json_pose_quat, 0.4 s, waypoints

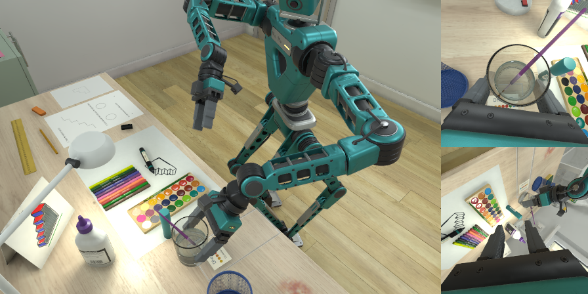R 433 252 201, 35 71 -60, -37 70 61, 41. L 521 523 77, 66 8 -75, 12 -99 0, 81. Camera 573 927 751, -20 -71 -68, -96 27 0
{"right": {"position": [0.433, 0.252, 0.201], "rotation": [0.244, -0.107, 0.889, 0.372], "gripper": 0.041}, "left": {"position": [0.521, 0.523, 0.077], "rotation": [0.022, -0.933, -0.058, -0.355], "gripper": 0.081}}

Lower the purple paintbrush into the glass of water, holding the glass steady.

{"left": {"position": [0.584, 0.549, 0.078], "rotation": [0.040, -0.928, -0.105, -0.356], "gripper": 0.067}}
